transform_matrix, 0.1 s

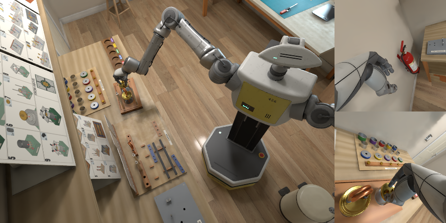R 288 -822 956, -2 -1 -100, 25 -97 0, 12, tips 15 31 134, 16 71 136, 7 47 72, -11 44 65. L 426 360 1255, 0 0 -100, -96 -26 0, 35, tips 14 -25 134, 26 -77 136, 7 -77 135, -11 -43 71. Base. Camera 799 19 2061, -38 -36 -85, -57 81 -8
right matrix: 0.967 0.253 -0.019 0.288 0.253 -0.968 -0.005 -0.822 -0.019 0.000 -1.000 0.956; gripper: 0.012; thumb: 0.015 0.031 0.134; index: 0.016 0.071 0.136; middle: 0.007 0.047 0.072; ring: -0.011 0.044 0.065
left matrix: 0.265 -0.964 0.003 0.426 -0.964 -0.265 -0.002 0.360 0.003 -0.002 -1.000 1.255; gripper: 0.035; thumb: 0.014 -0.025 0.134; index: 0.026 -0.077 0.136; middle: 0.007 -0.077 0.135; ring: -0.011 -0.043 0.071
base: 0.000 0.000 0.000

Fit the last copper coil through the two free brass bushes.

right matrix: 0.967 0.253 -0.018 0.285 0.253 -0.968 -0.005 -0.823 -0.019 0.000 -1.000 0.982; thumb: 0.015 0.032 0.134; index: 0.016 0.070 0.136; middle: 0.007 0.048 0.076; ring: -0.011 0.043 0.069
left matrix: 0.265 -0.964 0.003 0.426 -0.964 -0.265 -0.003 0.360 0.004 -0.002 -1.000 1.255; index: 0.026 -0.076 0.136
